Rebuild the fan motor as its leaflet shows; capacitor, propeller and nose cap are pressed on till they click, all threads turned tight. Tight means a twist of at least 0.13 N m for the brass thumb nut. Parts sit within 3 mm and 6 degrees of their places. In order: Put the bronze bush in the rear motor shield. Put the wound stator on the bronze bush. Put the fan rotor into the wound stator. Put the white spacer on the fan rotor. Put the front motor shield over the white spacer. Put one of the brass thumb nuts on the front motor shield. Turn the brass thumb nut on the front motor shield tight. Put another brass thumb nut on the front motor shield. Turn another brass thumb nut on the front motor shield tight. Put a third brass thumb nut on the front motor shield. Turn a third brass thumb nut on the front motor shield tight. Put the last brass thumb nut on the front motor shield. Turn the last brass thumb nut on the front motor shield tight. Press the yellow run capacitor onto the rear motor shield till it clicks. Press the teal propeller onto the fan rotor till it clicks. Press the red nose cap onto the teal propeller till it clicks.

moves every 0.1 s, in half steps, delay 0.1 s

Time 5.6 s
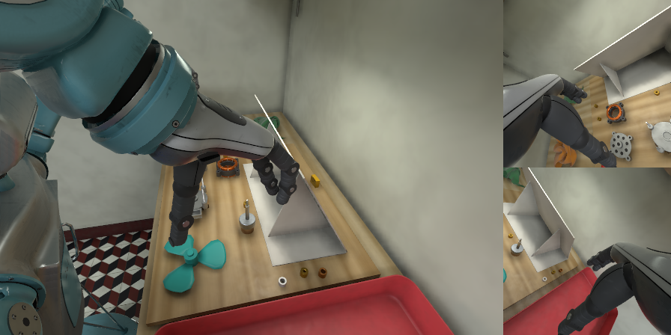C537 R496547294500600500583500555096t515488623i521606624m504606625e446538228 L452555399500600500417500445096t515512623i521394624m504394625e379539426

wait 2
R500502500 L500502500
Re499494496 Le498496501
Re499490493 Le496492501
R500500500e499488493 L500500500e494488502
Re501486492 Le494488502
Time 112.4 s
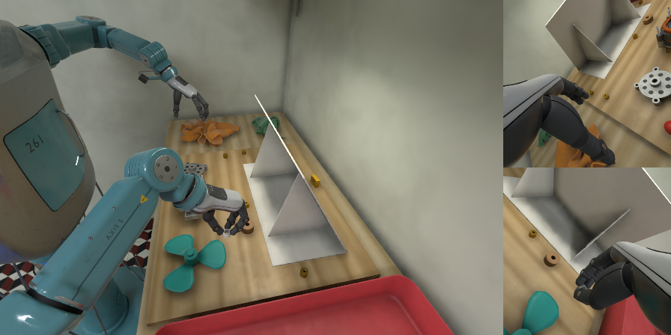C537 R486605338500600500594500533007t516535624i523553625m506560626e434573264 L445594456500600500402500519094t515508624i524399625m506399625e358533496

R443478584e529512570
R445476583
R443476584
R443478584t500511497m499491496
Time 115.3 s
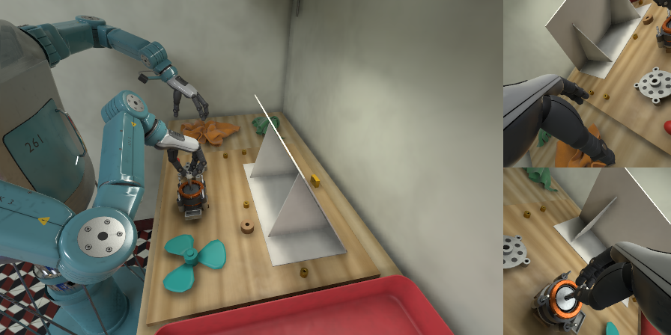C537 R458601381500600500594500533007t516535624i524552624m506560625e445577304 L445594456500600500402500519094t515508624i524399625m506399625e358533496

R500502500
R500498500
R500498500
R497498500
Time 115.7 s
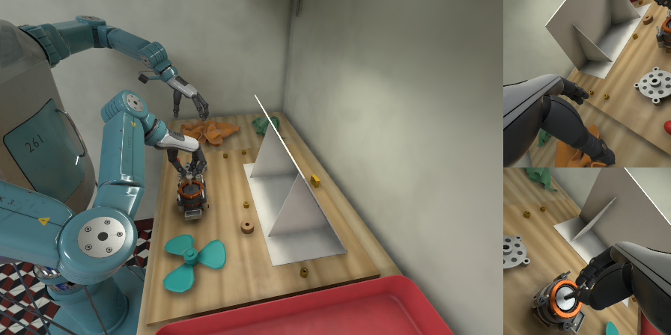C537 R458601381500600500594500533007t516535624i524552624m506560625e445577304 L445594456500600500402500520094t515508624i524399625m506399625e358533496

R497502500
R498506501
R500506500t497507498i500500501m500492497
R500506500
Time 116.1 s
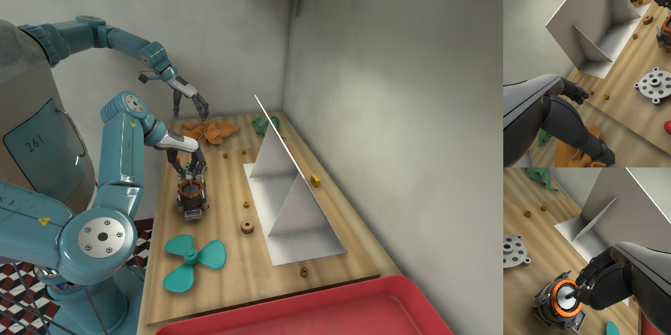C537 R458602381500600500594500533007t516535624i524553624m506560625e444577304 L445594456500600500402500520094t515508624i524399625m506399625e358533496

hold
Rm500492497
hold
hold
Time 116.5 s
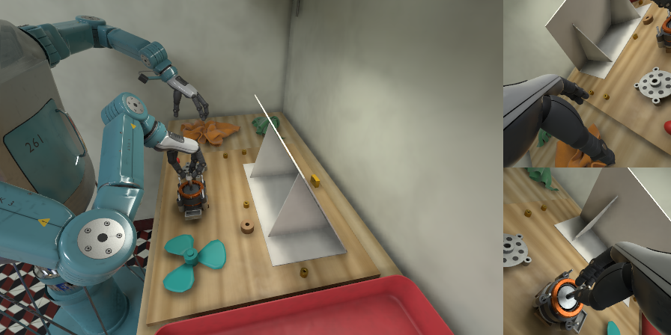C537 R458602381500600500594500533008t514534624i524553625m506560625e444577304 L445594456500600500402500520094t515508624i524399625m506399625e358533496

R500516500
R500532500t500508498
R500540500
R500538500
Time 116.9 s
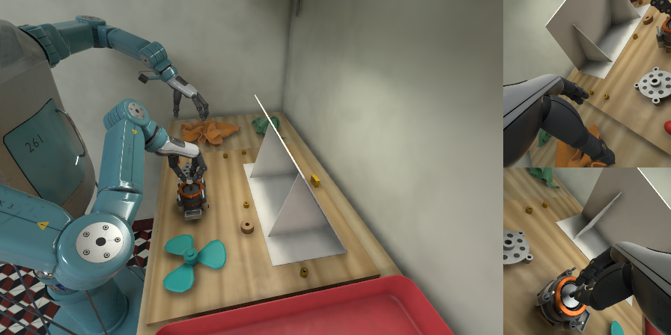C537 R458607381500600500594500533008t514534624i524553625m506560625e443579303 L445594456500600500402500520094t515508624i524399625m506399625e358533496

R500532500
R500524500
R500514500
hold
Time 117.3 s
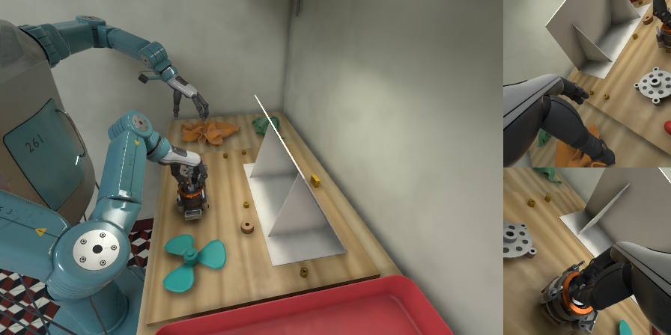C537 R458613381500600500594500533008t514534624i524553625m506560625e441581301 L445594456500600500402500520094t515508624i524399625m506399625e358533496

hold
Rt500504499m500496499 L503510479500506500500t500495500i500506500m500505500
R500500500t500501500m500499500 L506522455500512500500t500489500i500511500m500511500
Rt500499500i500501500m500501500 L509532434500520500500t500489500i500511500m500512500
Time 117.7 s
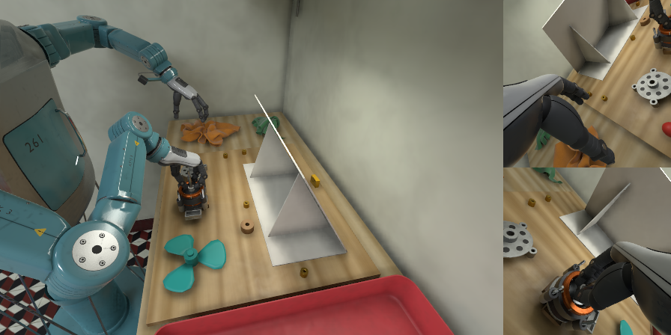C537 R458613381500600500594500533008t515533624i524553625m507560625e441582301 L445595453500600500403500522088t515505625i523402626m506401625e360532496

R502496499t500498500i500502500m500502500 L510538420500524500500t500490500i500511500m500512500
R500472494t500498500i500503500m500502500e513484499 L512542413500526500500t500489500i500511500m500512500
R502448485500498500500t500497500i500504500m500503500 L513542412500526500500t500489500i500511500m500512500
R512442455500496500500t500492500i501515500m500508500 L512542413500526500500t500490500i500510500m500510500
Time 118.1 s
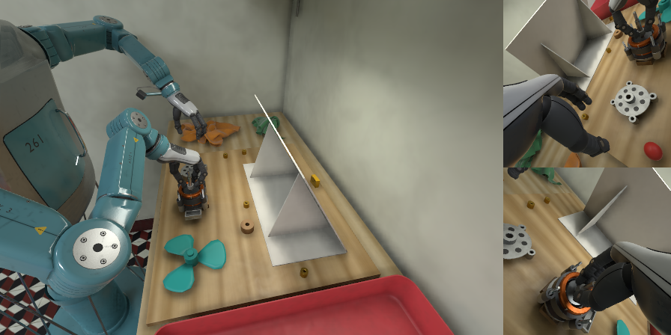C537 R458609380500600500594500533013t515531625i524555625m507563626e442580301 L447604436500600500408500539060t515491625i523417626m506417625e373533495

R519452425500492500500t500491500i500517500m500508500 L511538416499524498500t500492500i500505500m500505500e578512474
R524468402500490500500t501495500i500513500m500505500 L508532430499518498500t500498500i500504500m500503500
R526482393500490500500i499505500 L506522449500514500500t500497500
R527490391500490500500e472464373 L502512475500508500500t500497499i500503499m500503499
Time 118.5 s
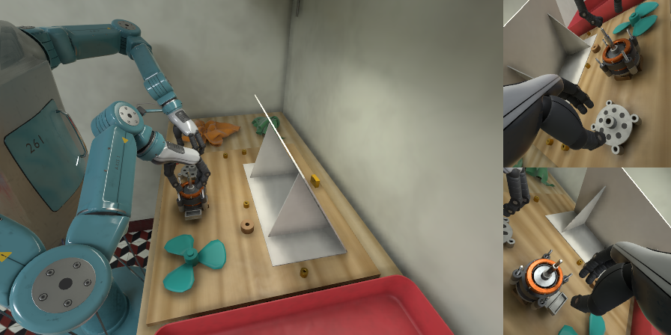C537 R462600363500600500592499539032t515523625i524571625m507570626e444576287 L450612420500600500415500553044t515483625i523424626m506424625e390536490

R527492391498488501500i500499500 Lt501489498i500507499m500506498
R526492390498488501500 Lt500499500i501500500m501500500
R526492390500490500500 L501500502m500498501
R526490390500490500500 Lm500497501
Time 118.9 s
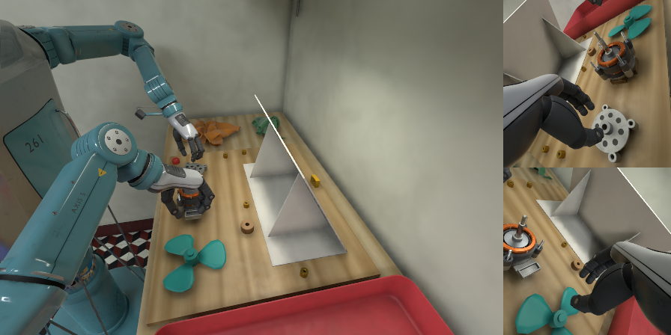C537 R468598340500600500588500547032t515524625i524570625m507570626e436567260 L450612418500600500417500555035t516478624i524428625m507427625e392537488

R526490390500490500500
R526490390500490500500
R526492393500490500500
R523492411500490500500
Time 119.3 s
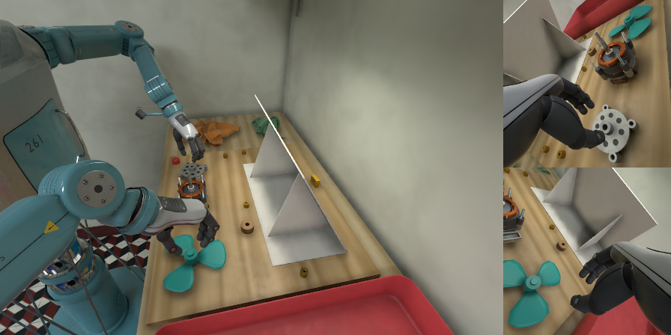C537 R473596316501600500584499553032t515524625i524570625m507570626e421552240 L450612418500600500417500555040t515481625i524426625m506425625e392537488

R517494435
R509496465500498500500
hold
hold
